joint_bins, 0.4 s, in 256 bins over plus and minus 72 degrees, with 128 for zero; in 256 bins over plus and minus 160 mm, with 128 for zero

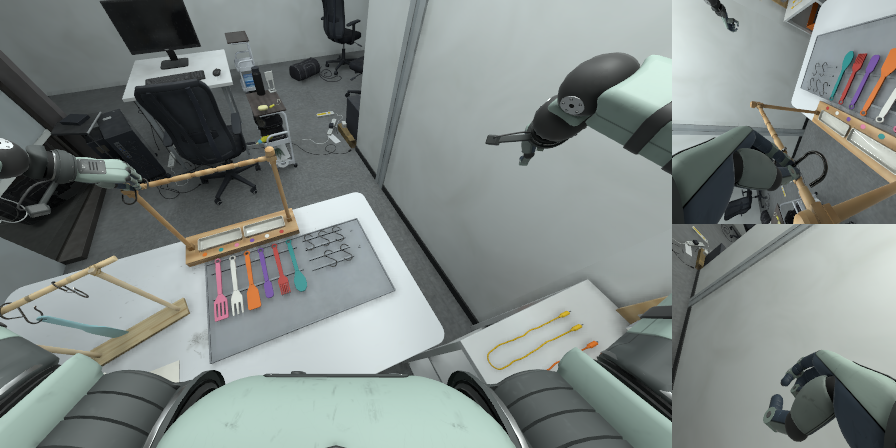R joints 142 46 41 90 72 14 -34, 562 -445 462, 2 -32 -95, 87 -46 17, 7, tips 15 25 90, 15 53 92, 6 36 62, -8 34 56. L joints 149 53 -12 68 -16 -55 -110, 527 513 395, 39 15 -91, -35 94 1, 0, tips 13 -35 105, 14 -44 106, 5 -37 58, -9 -35 51. Torso joints 836. Base. Head 0 55. Camera 127 1 808, 57 0 -82, 0 -100 0

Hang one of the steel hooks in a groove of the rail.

128 128 128 128 128 128 128 22 128 128 128 128 128 128 128 128 128 128 128 128 140 123 116 149 128 137 125 0 128 128 128 128 128 128 128 128 128 128 128 128 128 128 128 128 128 128
